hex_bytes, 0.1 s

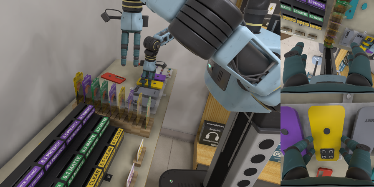R 81 528 973, 0 100 0, -28 0 -96, 65, tips 19 -41 131, 19 40 131, -19 41 131, -19 -41 131. L -17 232 608, 0 100 0, -1 0 100, 112, tips 19 66 131, 19 -66 131, -19 -66 131, -19 66 131. Base. Camera 568, 4 53 85, 100 -7 0

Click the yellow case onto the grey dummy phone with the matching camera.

7F77FC8098008008008C77FF7A881980087484080087484080078483F800800800800800800000800800800800800800800800800800800800800800800
